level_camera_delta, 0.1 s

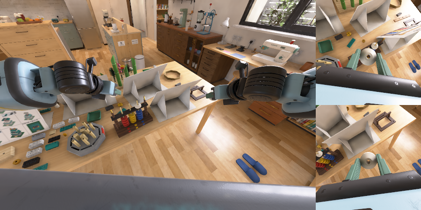R 250 307 362, -6 74 67, 100 0 9, 42. L -206 308 390, 12 74 66, 98 0 -17, 42. Base. Head 3 45. Camera 670, 0 71 70, 100 0 0

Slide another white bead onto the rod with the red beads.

R500500500500500500490 L500500500500500500490 B521479567 E500499
